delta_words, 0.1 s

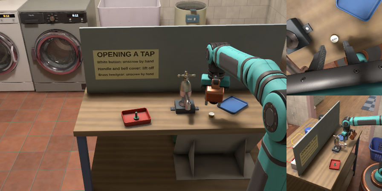R 282 726 1134, 0 100 0, 98 0 -21, 42. Camera 1646, -1 52 86, 100 2 0

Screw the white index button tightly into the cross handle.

R right 1 down 16
